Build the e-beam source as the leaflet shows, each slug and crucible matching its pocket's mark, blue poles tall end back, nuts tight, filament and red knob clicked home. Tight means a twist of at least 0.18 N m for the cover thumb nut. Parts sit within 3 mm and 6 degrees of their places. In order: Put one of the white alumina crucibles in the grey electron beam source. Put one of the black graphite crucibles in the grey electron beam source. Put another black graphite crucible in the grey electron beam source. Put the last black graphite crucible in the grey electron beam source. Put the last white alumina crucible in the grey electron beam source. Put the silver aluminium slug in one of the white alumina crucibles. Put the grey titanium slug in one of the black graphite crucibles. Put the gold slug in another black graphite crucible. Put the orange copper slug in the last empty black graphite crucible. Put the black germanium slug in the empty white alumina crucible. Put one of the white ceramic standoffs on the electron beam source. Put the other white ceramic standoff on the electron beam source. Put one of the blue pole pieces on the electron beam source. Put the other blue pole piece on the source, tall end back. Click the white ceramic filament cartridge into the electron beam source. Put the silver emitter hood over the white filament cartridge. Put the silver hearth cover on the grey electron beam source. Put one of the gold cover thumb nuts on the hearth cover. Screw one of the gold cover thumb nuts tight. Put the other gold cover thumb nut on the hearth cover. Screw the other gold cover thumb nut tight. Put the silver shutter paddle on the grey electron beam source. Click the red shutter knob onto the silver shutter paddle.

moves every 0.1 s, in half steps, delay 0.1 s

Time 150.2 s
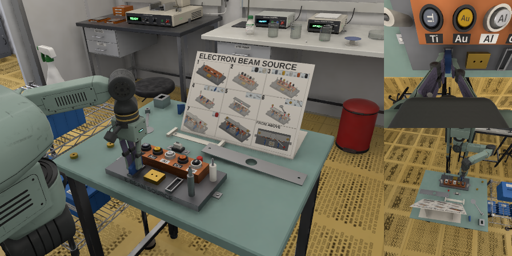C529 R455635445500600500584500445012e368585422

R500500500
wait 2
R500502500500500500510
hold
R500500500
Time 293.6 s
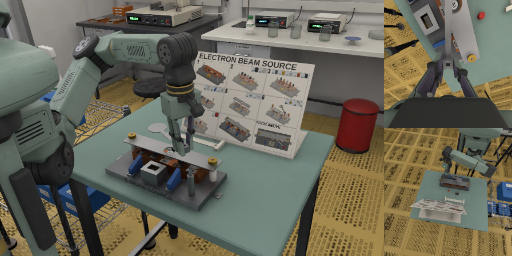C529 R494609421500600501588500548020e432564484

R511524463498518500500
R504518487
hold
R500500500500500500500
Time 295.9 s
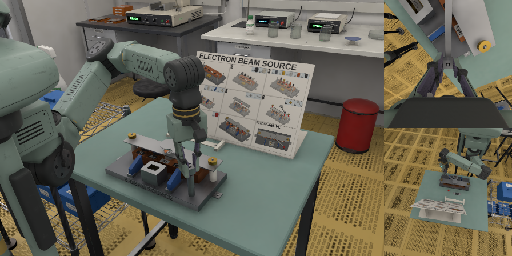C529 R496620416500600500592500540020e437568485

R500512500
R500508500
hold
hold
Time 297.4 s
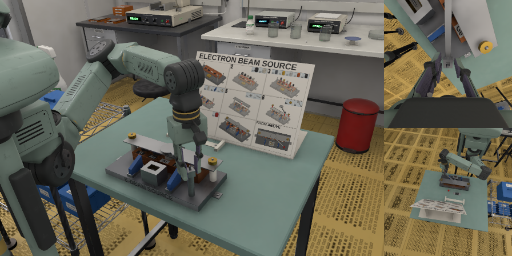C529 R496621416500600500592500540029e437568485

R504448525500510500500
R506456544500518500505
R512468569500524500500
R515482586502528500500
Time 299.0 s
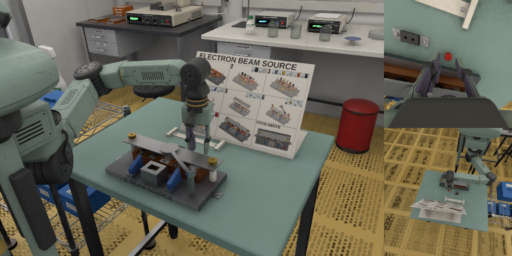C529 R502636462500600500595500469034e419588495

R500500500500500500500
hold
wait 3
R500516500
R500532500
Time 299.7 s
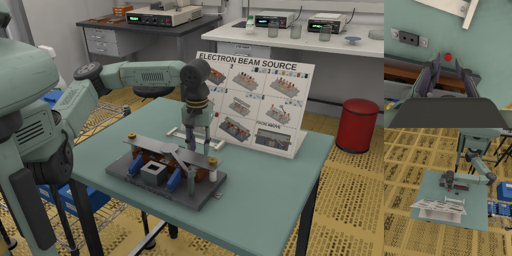C529 R502636462500600500595500469034e419588495

R500534500
R500528498
R498516498
hold
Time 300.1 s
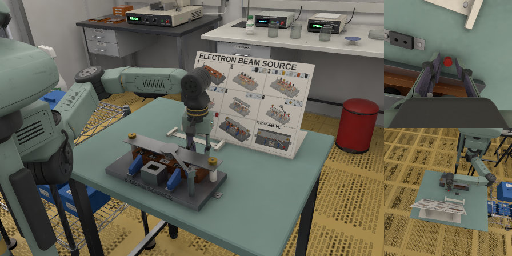C529 R502643462500600500595500469034e419591496

hold
R502500500500500500475
hold
R500500500
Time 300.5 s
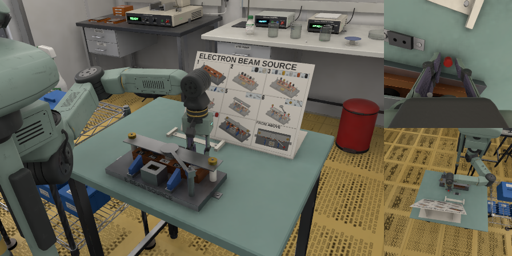C529 R502643462500600500595500469030e419591496

hold
hold
hold
R500496500
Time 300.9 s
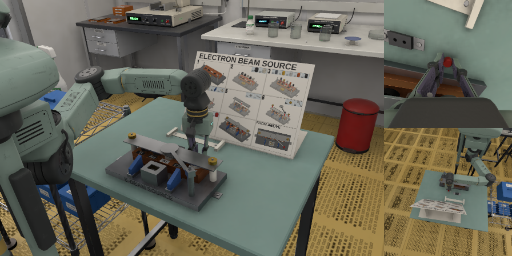C529 R502643462500600500595500469018e419591496

R500474500
R500448498
R498424487
R497412473
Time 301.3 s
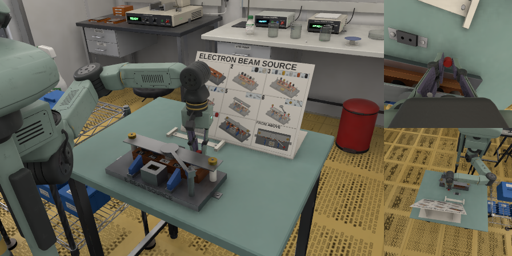C529 R502633461500600500595500469018e419586495

R494414456
R491424439
R488442423
R487458414
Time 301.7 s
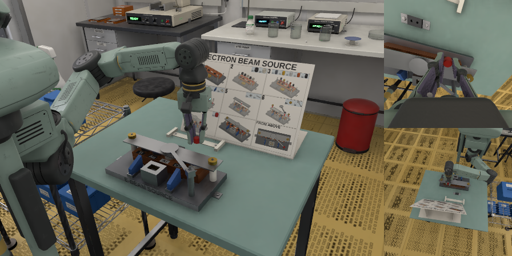C529 R500616448500600500595500469018e423576491

R487472406
R486482402
R485488404
R486492410
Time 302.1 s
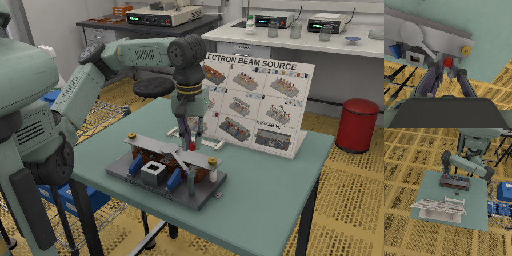C529 R497612430500600501595500469018e429570488

R490502431
R493512452
R498510477
hold
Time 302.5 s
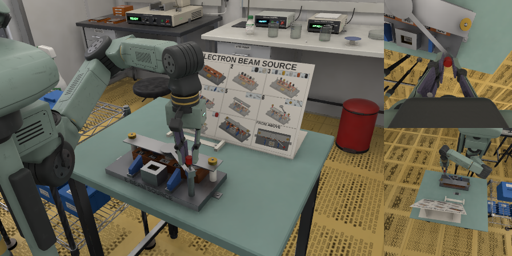C529 R495613416500600500595500469018e437566484

hold
hold
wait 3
R500502500
R500506500
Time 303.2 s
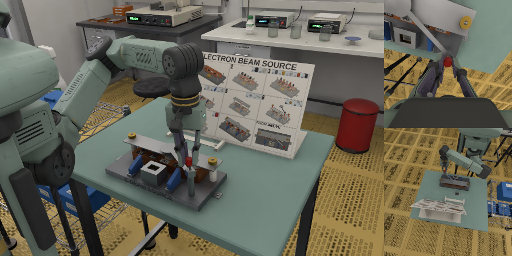C529 R496613416500600500595500469018e437566484

R500510500
R500510500
R500510498
R500510498
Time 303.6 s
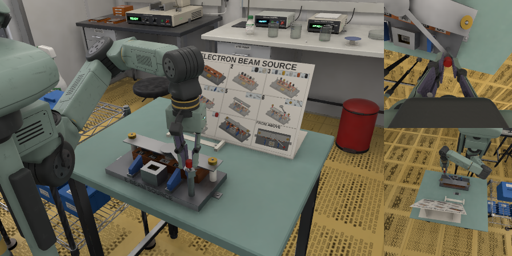C529 R496615416500600500595500469018e437567484

R500510500
R500508500
R500510500
R500510500
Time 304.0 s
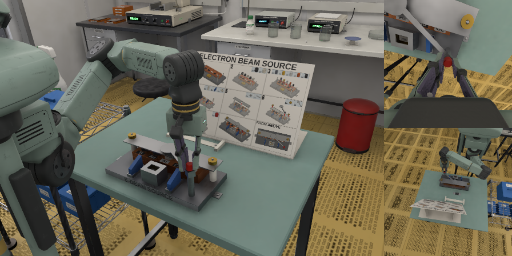C529 R496617416500600500595500469018e437568484

R500512500
R500516500
R500518500
R500518500
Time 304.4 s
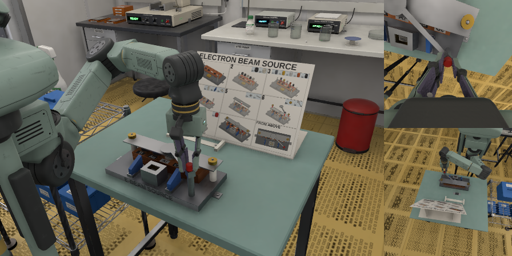C529 R496617416500600500595500469018e437568485

R500514500
R500510500
R500504500
R500500500
R500498500
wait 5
R500498500500500500511
hold
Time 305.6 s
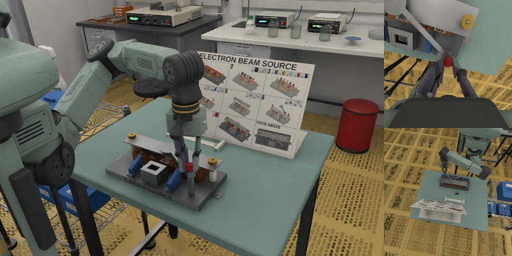C529 R496617416500600500595500469018e437568485

hold
hold
hold
hold
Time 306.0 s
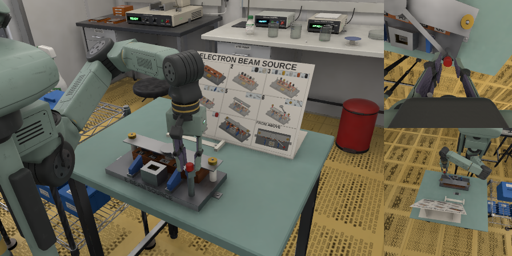C529 R496617416500600500595500469029e437568485

R498484500
R498458500
R490434500500500500540
R476418500500500500540
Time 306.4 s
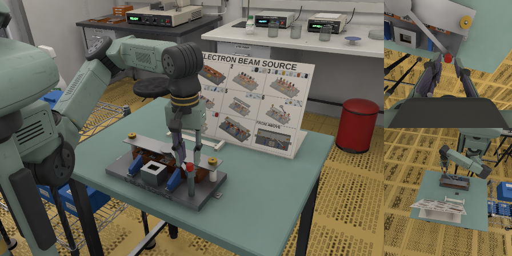C529 R495608416500600500595500469031e436565483

R455416500500500500540
R435424500502500500540
R431438501502500502540
R441456501500500502540
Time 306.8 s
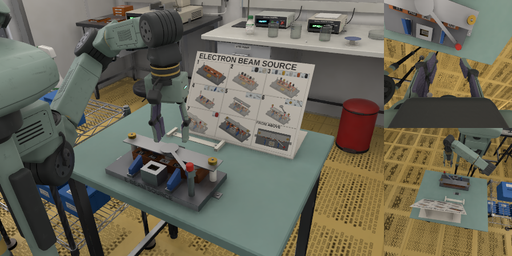C529 R484593416501600500595499469058e430560483

R461474501500500502538
R484490499
hold
R500502500
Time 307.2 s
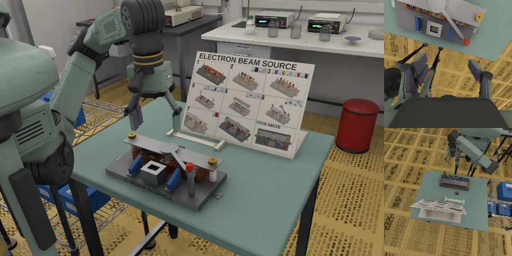C529 R478588416500600500595500469098e425558483

hold
hold
hold
hold
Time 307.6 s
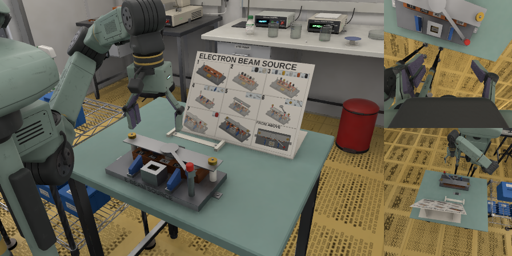C529 R477589416500600500595500469101e425559483

hold
hold
hold
hold
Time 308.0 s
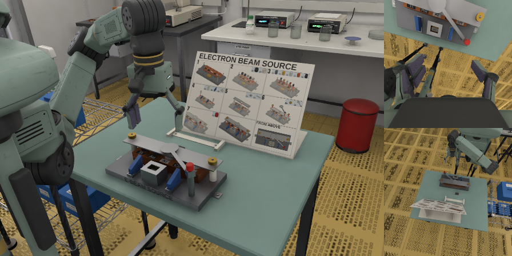C529 R477589416500600500595500469101e425559483

hold
hold
hold
hold
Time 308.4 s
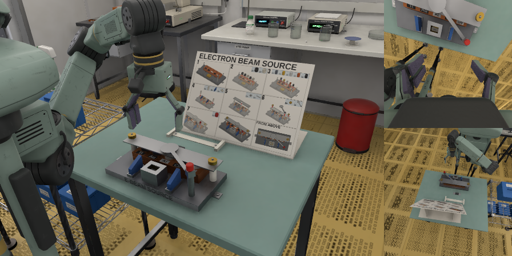C529 R477589416500600500595500469101e425559483

done
